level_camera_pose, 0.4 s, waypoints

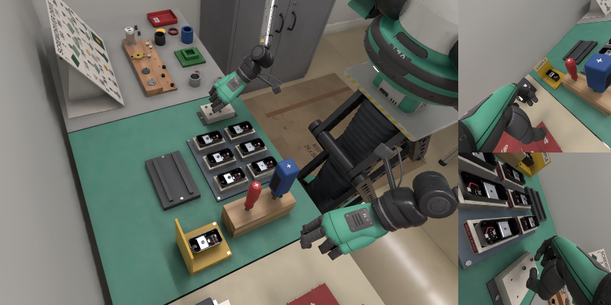R 49 747 739, -33 92 22, -60 -3 -80, 7, tips 17 31 106, 18 63 108, 6 44 74, -10 40 66, -21 39 59. L 259 582 233, 0 100 3, 98 0 20, 54, tips 15 -12 124, 23 -81 125, 6 -81 126, -10 -40 66, -21 -40 59. Base. Camera 1584, 9 80 59, 99 -11 0
R512687435467592522440497420007t500500500i500500500m500500500r500500500l500500500 L565646308500600503598500520054t500500500i500500500m500500500r500500500l500500500 B500500500

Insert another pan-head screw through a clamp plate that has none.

R513693435467592523439499421007 Lt500501500
